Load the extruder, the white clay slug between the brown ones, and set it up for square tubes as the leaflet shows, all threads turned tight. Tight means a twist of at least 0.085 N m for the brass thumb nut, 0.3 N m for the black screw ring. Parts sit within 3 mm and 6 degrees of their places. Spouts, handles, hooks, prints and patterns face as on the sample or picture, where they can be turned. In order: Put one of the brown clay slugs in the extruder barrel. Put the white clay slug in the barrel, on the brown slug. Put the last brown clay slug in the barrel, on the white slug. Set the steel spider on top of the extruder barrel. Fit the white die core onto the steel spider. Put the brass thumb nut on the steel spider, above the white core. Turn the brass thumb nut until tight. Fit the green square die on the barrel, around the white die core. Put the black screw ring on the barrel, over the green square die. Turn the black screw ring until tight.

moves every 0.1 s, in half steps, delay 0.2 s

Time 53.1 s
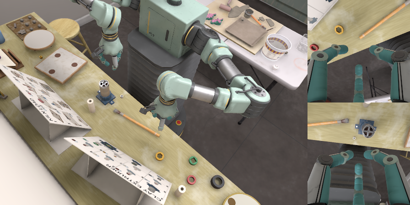C556 R473684422500600500455500589027t500479647i518510647m481511647e425623474 L528700363500600500422500563052t500534647i529483647m470483647e598646356

R536554505500452500500
R532584506500452500500
R524612504500452500500
R518628505500452500500
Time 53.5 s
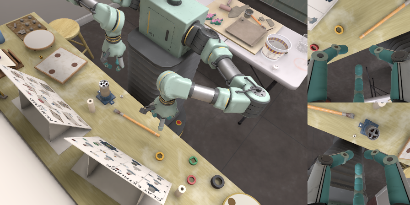C556 R478690422500600500430500572027t500479647i518510647m481511647e426626469 L528700363500600500422500563052t500534647i529483647m470483647e598646356

R514634505498452500500
R512630505498452500500
R508618505498452500500
R506600504500454500500
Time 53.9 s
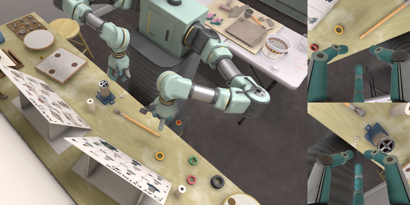C556 R481712422500600500413500548027t500479647i518510647m481511647e426640463 L528700363500600500422500563052t500534647i529483647m470483647e598646356

R504576504500458500500
R502554504500466500500
R500528502498480500500
hold
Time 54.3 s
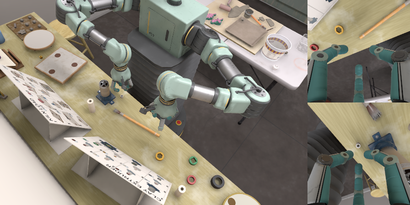C556 R482729423500600500403500523027t500479647i518510647m481511647e427649459 L528700363500600500422500563052t500534647i529483647m470483647e598646356

R500500502
hold
R500498504500500500500
R500500504
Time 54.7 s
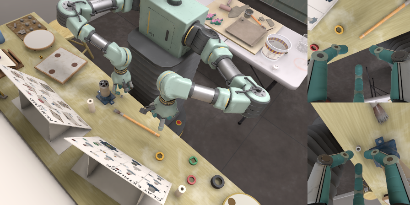C556 R482732423500600500401500517027t500479647i518510647m481511647e427650459 L528700363500600500422500563052t500534647i529483647m470483647e598646356

R500516504
R500536504500500498500
R500554504
R500558504t500504500i496498500m504498500
R500550504t500505500
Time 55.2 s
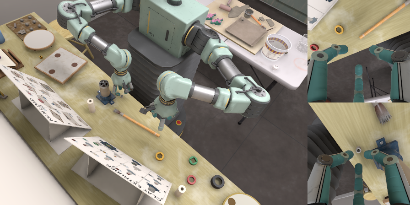C556 R482736423500600500401500517027t500479647i518510647m481511647e427652459 L528700363500600500422500563052t500534647i529483647m470483647e598646356

R502534504t500505500i496497500m504498500
R502518504t500505500i495497500m504497500
Rt500505500i495497500m504497500
R500500502t500505500i495498500m504497500
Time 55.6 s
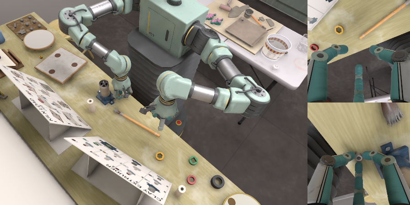C556 R482745423501600500401501517017t500484647i514508647m485508647e427659458 L528700363500600500422500563052t500534647i529483647m470483647e598646356

Rt500500499i499500500m505498500
Rt500502499i497498499m502499499
R500496502t500505497i493496496m506497496
R500480502t500507497i491495495m507496495
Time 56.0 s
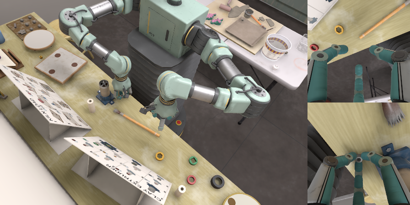C556 R482745423500600500401501517012t500486647i512507647m488507647e427659458 L528700363500600500422500563052t500534647i529483647m470483647e598646356

R500456502m507496496
R498424502m506497497
R496400504i493495496
R492380503
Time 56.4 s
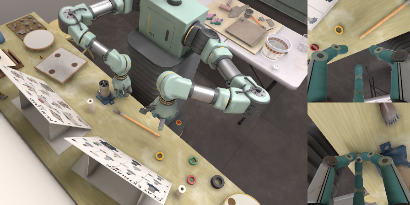C556 R482739423501600500401501517010t500487646i511507647m488506646e427655458 L528700363500600500422500563052t500534647i529483647m470483647e598646356

R488374503
R478382502
R470398502
R454418499
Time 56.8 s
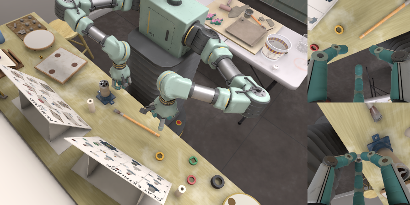C556 R480718423500600500401501517010t500487646i512506647m489506646e425640463 L528700363500600500422500563052t500534647i529483647m470483647e598646356

R442438498
R427460495
R423476495
R434490497
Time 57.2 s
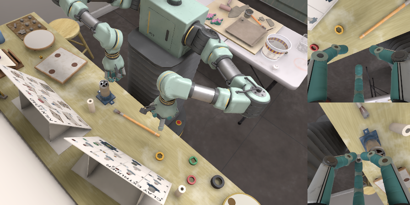C556 R471706422501600500401501517010t500487646i512506647m489506646e422632471 L528700363500600500422500563052t500534647i529483647m470483647e598646356

R450500499
R472502502
hold
R498498502
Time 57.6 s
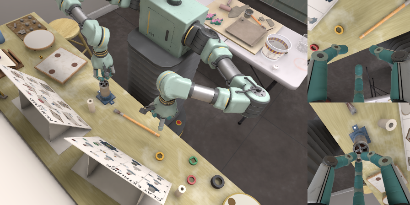C556 R461706421501600500401501517010t500487646i512506647m489506646e420632476 L528700363500600500422500563052t500534647i529483647m470483647e598646356

hold
Ri492496496m505496497
R500500504
R500512504
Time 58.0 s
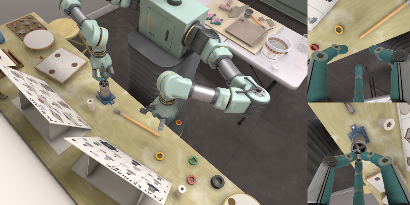C556 R461706421501600500401501517010t500487646i512506647m488506646e419632476 L528700363500600500422500563052t500534647i529483647m470483647e598646356

R502526504
R502536504
R502538504
R500530502
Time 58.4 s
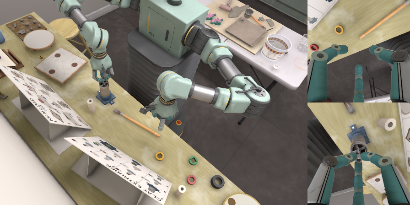C556 R461710421501600500401501517010t500487646i511507647m488506646e419635476 L528700363500600500422500563052t500534647i529483647m470483647e598646356

R500522504
hold
hold
hold
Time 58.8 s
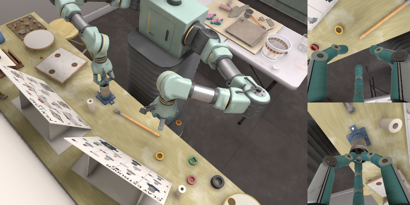C556 R461714421501600500401501517010t500487646i511507647m488506646e419637475 L528700363500600500422500563052t500534647i529483647m470483647e598646356

Rt500504498i495496497m505497498
Rt500501499i498499499m502499499
Rt500499500i501500500m499500500
Rt500498500i502501500m498501500
Rt500497500i503502500m497502500
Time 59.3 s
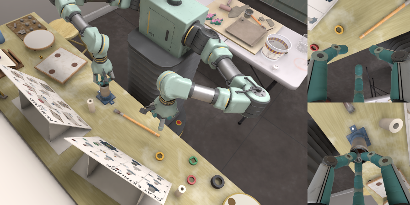C556 R461714421501600500401501517012t500486646i512507647m487506646e419638475 L528700363500600500422500563052t500534647i529483647m470483647e598646356

Rt500497500m497502500
Ri503502500m498501500
Ri502501500m499501500
Rt500499500
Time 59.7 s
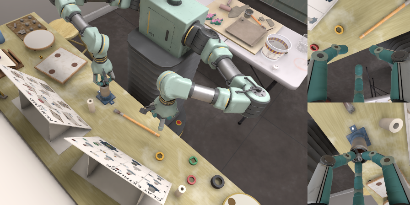C556 R461714421501600500401501517019t500483646i515509647m484508646e419638475 L528700363500600500422500563052t500534647i529483647m470483647e598646356

Rm500501500
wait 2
R500484502
R500468502
R496456504
R491454509
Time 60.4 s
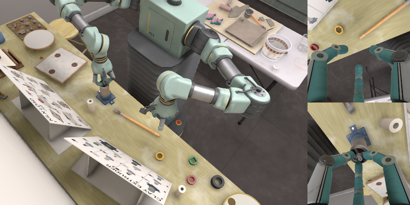C556 R461713421501600500401501517021t500482646i516509647m484509646e419636475 L528700363500600500422500563052t500534647i529483647m470483647e598646356

R477464520
R460474529
R441488542
R425498551
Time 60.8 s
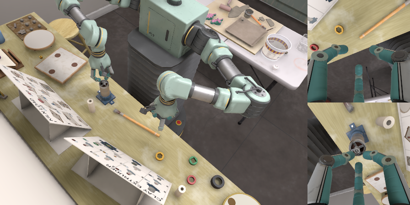C556 R459706423500600500401500517021t500482646i516509647m484509646e419633478 L528700363500600500422500563052t500534647i529483647m470483647e598646356

R416506556
R412512560500500502500
R412514560
R412516560
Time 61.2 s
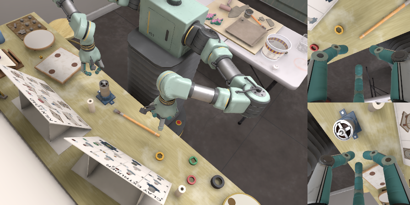C556 R444707432501600500401501517021t500482646i516509647m484509646e412633494 L528700363500600500422500563052t500534647i529483647m470483647e598646356

R414518558
R414518558
R412518558
R412518558
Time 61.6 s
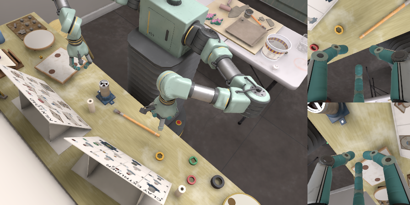C556 R429710442500600500401500517021t500482646i516509647m484509646e409636508 L528700363500600500422500563052t500534647i529483647m470483647e598646356

R412518558500510500500
R414518558500520500500t500497500i502501500m497502500
R414518558500532500500
R414518558500540502500m498501500
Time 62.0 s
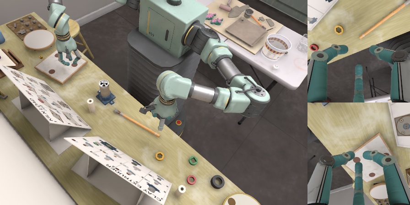C556 R413714452501600499402501522022t500481646i516510647m484509646e407640521 L528700363500600500422500563052t500534647i529483647m470483647e598646356

R414518558500546502500
R414518556500548500500
R414518556500548500500
R414518556500548500500
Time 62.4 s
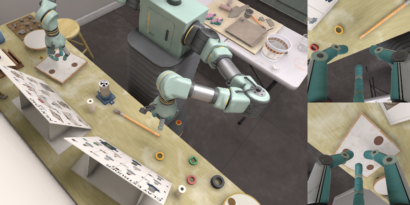C556 R398717462500600499411501546026t500479647i518510647m482510646e407644531 L528700363500600500422500563052t500534647i529483647m470483647e598646356

R414518558500548502500
R414520558500548502500
R416522556500546502500
R416524556500546500500
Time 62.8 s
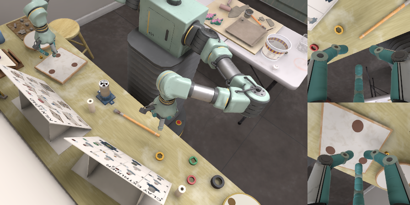C556 R382721472500600499428501569026t500479647i518510647m482510646e408648537 L528700363500600500422500563052t500534647i529483647m470483647e598646356

R423526551500546500500
R431528547500548500500e495512488
R445530538502548502500e495514484 L502498502
R454530531502546502500 L502498502
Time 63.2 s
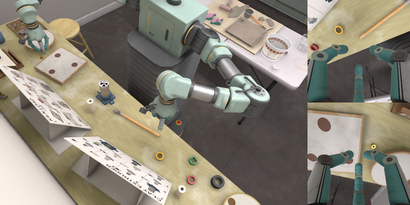C556 R368726481501600499450501587026t500479647i518510647m482510646e408651538 L528700363500600500422500563052t500534647i529483647m470483647e598646356

R471528520500540502500
R481520513500532502500
R492512507500520500500
R498502504500510500500
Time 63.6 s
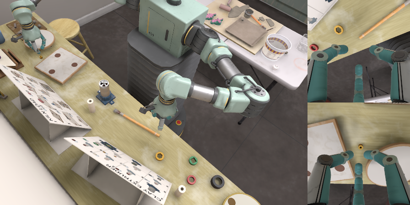C556 R361732485500600500474500597026t500479647i518510647m482510646e407654537 L528700363500600500422500563052t500534647i529483647m470483647e598646356

hold
hold
hold
hold
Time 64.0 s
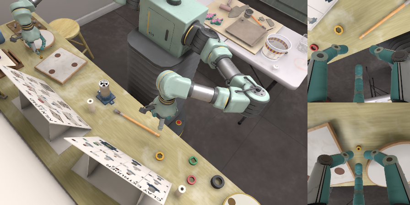C556 R361732486500600500478500598026t500479647i518510647m482510646e407654536 L528700363500600500422500563052t500534647i529483647m470483647e598646356

R504496500
R504496498
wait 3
R502518502
R502536502
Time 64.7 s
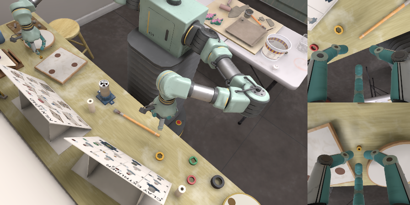C556 R361732485500600500478500598026t500479647i518510647m482510646e407654536 L528700363500600500422500563052t500534647i529483647m470483647e598646356

R502554502
R502556502t500504500i496497500m503498500
R502548502t500505500i495497500m504498500
R502534502t500505500m504498500
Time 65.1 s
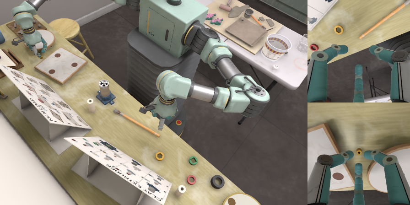C556 R361740485500600500478500598025t500480647i517510647m482510646e406658535 L528700363500600500422500563052t500534647i529483647m470483647e598646356

R502516500t500505500i495497499m504498500
Rt500505500i495497500m504498500
Rt500505500i495497500m504498500
Rt500499500i500500499m504497500
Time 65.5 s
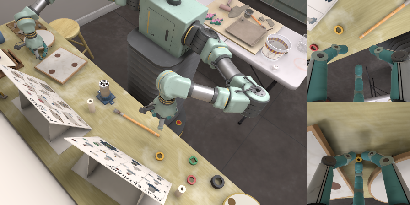C556 R361745485500600500478500598013t500486647i512507647m487508647e406660534 L528700363500600500422500563052t500534647i529483647m470483647e598646356

Rt500502499i497498498m503498499
R502496502500498500500t500506497i493495496m507496496
R502478502500490500500t500510495i489493494m509495494
R502458500500480500500t500509496
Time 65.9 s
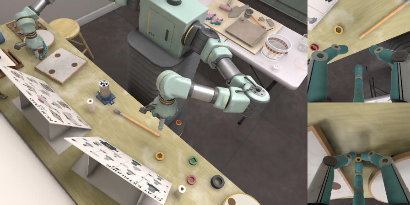C556 R361745485500600500478500598011t500486647i511507647m489506647e406660534 L528700363500600500422500563052t500534647i529483647m470483647e598646356

R508438497500468500500
R518432493500458500500
R535432484500454500500
R552438470500452500500
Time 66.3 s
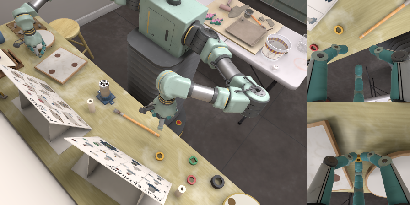C556 R362737485500600500462500593009t500487646i510506646m489506646e407656536 L528700363500600500422500563052t500534647i529483647m470483647e598646356

R573444455500452500500
R588448444500450500500
R602454437500452500500
R608458434500452500500e498470474
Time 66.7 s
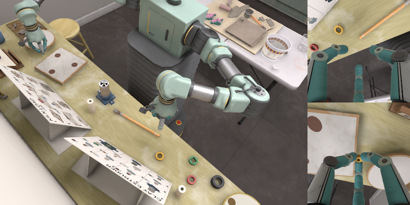C556 R372727478500600500437500578009t500487646i510506646m489506646e408651537 L528700363500600500422500563052t500534647i529483647m470483647e598646356

R612462432500452500500e498468466
R612466432500452500500
R612468432500452500500
R612468432500452498500
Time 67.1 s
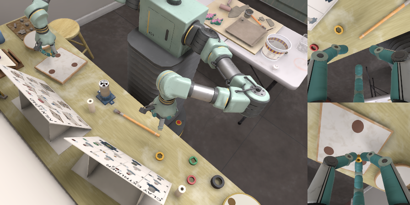C556 R391720466499600500417500556009t500487646i510506646m489506646e407646533 L528700363500600500422500563052t500534647i529483647m470483647e598645355

R612466432500452498500
R612468434500452498500
R612468434500452500500
R612468434500452500500
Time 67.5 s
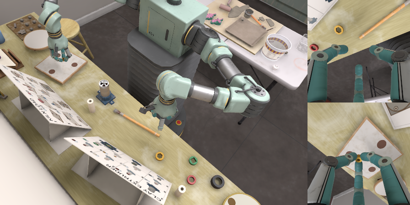C556 R408716455500600500406500533009t500487646i510506646m489506646e407642526 L528700363500600500422500563052t500534647i529483647m470483647e598645355

R610466432500452500500
R610468432500452498500
R610470432500452498500i491493495m508496496
R612472432500452498500e531470394
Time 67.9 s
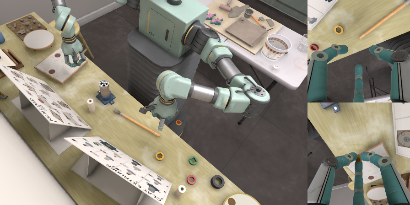C556 R429710442499600500400499501009t500487646i510506646m489506646e409636507 L528700363500600500422500563052t500534647i529483647m470483647e598645355

R610476434498452500500
R606478436498452500500
R596486443498452498500
R581492450500452498500
